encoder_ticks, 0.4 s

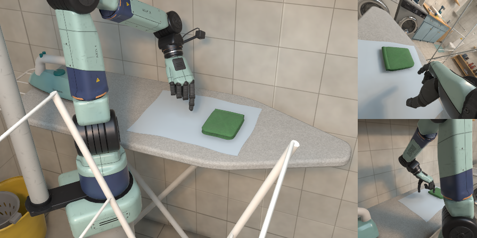R joints -79 9 -48 116 -24 81 133, 328 96 949, 1 0 -100, -6 -100 0, 53, tips 15 0 125, 15 94 126, 6 44 74, -10 40 66, -22 39 60. Camera -118 -987 1699, 29 76 -58, 92 -38 -3
1144,2155,1502,3363,1780,2969,3557,53,15,0,125,15,94,126,6,44,74,-10,40,66,-22,39,60

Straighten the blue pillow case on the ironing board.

1125,2197,1507,3319,1925,3078,3727,54,15,0,125,15,93,126,6,44,74,-10,40,66,-21,39,60
